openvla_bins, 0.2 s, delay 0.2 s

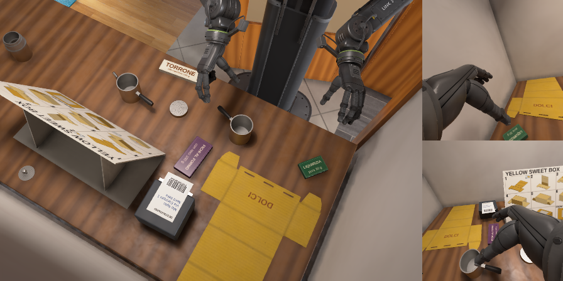R 27 -133 919, 40 81 43, -80 54 -27, 81, tips 13 -11 103, 20 89 104, 5 90 105, -8 34 56, -18 32 51. L 301 -76 878, -36 83 42, -20 -51 84, 81, tips 13 10 103, 18 -89 104, 3 -89 105, -11 -90 102, -24 -88 86. Base. Camera 1758, 3 -42 -91

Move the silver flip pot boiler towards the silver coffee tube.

143 135 123 132 116 112 255 128 128 128 128 128 128 128 128 128 128 128 128 128 128 128 112 128 118 117 154 134 255 128 128 128 128 128 128 128 128 128 128 128 128 128 128 128 128 128 128
